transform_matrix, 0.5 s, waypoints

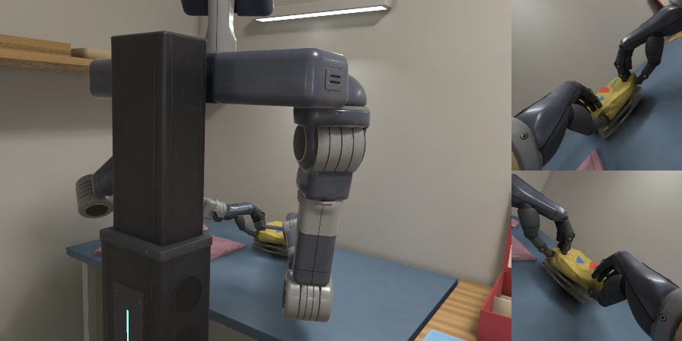R 525 138 71, 51 37 -77, 69 35 63, 19, tips 16 31 124, 21 64 125, 4 65 125, -13 64 122, -28 66 110. L 515 260 72, 54 -28 -79, -71 36 -61, 18, tips 15 -32 124, 21 -64 125, 4 -65 125, -13 -63 122, -28 -65 110. Base. Camera -581 -561 484, 78 60 -16, 61 -79 4
right matrix: -0.508 0.691 0.514 0.525 0.858 0.355 0.372 0.138 0.075 0.629 -0.773 0.071; gripper: 0.019; thumb: 0.016 0.031 0.124; index: 0.021 0.064 0.125; middle: 0.004 0.065 0.125; ring: -0.013 0.064 0.122; little: -0.028 0.066 0.110
left matrix: -0.459 -0.706 0.540 0.515 -0.888 0.361 -0.284 0.260 0.006 -0.610 -0.793 0.072; gripper: 0.018; thumb: 0.015 -0.032 0.124; index: 0.021 -0.064 0.125; middle: 0.004 -0.065 0.125; ring: -0.013 -0.063 0.122; little: -0.028 -0.065 0.110
base: 0.000 0.000 0.000

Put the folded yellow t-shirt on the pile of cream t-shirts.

right matrix: -0.509 0.691 0.514 0.522 0.858 0.355 0.372 0.137 0.074 0.630 -0.773 0.075; gripper: 0.026; thumb: 0.015 0.026 0.124; index: 0.021 0.067 0.125; middle: 0.004 0.068 0.125; ring: -0.013 0.068 0.121; little: -0.027 0.070 0.109
left matrix: -0.460 -0.705 0.540 0.513 -0.888 0.361 -0.286 0.259 0.007 -0.610 -0.792 0.075; gripper: 0.027; thumb: 0.015 -0.026 0.124; index: 0.021 -0.068 0.125; middle: 0.004 -0.068 0.125; ring: -0.013 -0.067 0.122; little: -0.028 -0.069 0.110
base: -0.001 0.000 0.000
